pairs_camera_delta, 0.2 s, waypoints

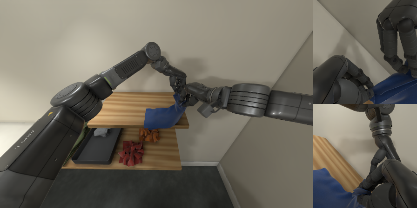R 112 -7 445, -24 45 86, -41 -85 33, 0, tips 14 37 125, 23 49 125, 4 53 126, -13 47 122, -28 49 109. L 112 -64 523, 18 79 59, -97 22 -1, 0, tips 17 -39 124, 23 -51 126, 4 -49 124, -13 -47 121, -27 -49 109. Base. Head 0 35. Camera 707, 0 -81 -58

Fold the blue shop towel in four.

R: position x=+1 y=+0 z=+0 rotation rx=-0.1 ry=+0.1 rz=-0.1 thumb thumb_x=+3 thumb_y=+21 thumb_z=-8 index index_x=-3 index_y=-12 index_z=-5 middle middle_x=+0 middle_y=-7 middle_z=-4 ring ring_x=+0 ring_y=+0 ring_z=+0 little little_x=+0 little_y=+1 little_z=+0 | L: position x=+2 y=+1 z=+1 rotation rx=-0.1 ry=-0.3 rz=+0.5 thumb thumb_x=+0 thumb_y=-19 thumb_z=-7 index index_x=-3 index_y=+11 index_z=-5 middle middle_x=+0 middle_y=+3 middle_z=-2 ring ring_x=+0 ring_y=-1 ring_z=+0 little little_x=+0 little_y=-1 little_z=+0 | base forward=+0 left=+0 turn_left=+0.0
